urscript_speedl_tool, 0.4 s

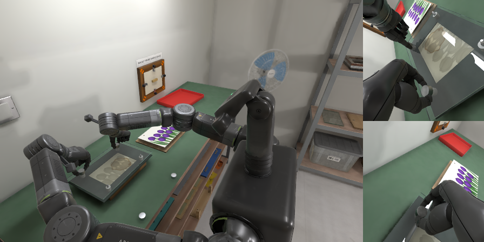R -307 576 766, -23 97 6, 27 0 96, 8, tips 15 30 124, 15 63 125, 7 44 71, -10 40 63, -21 39 57. L -399 575 588, -21 97 12, -50 0 -86, 9, tips 15 -30 124, 16 -64 125, 7 -44 70, -10 -40 62, -21 -40 56. Base. Camera 652, 1 50 87, 100 -1 0

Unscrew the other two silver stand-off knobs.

speedl(in_tool([0.000, 0.000, 0.000, 0.31, -0.20, -1.46]), a=5) # right
rq_move(255) # right
set_thumb([0.000, 0.000, 0.000]) # right
set_index([0.000, 0.000, 0.000]) # right
set_middle([0.000, 0.001, -0.011]) # right
set_ring([0.000, 0.000, -0.011]) # right
set_little([-0.001, 0.000, -0.004]) # right
speedl(in_tool([0.000, -0.001, 0.001, -0.33, 0.09, -1.47]), a=5) # left
rq_move(255) # left
set_thumb([0.000, 0.000, 0.000]) # left
set_index([-0.001, 0.000, 0.002]) # left
set_middle([0.000, 0.000, -0.009]) # left
set_ring([0.000, -0.002, -0.008]) # left
set_little([-0.002, -0.002, -0.007]) # left
set_base([0.000, 0.000, 0.000])
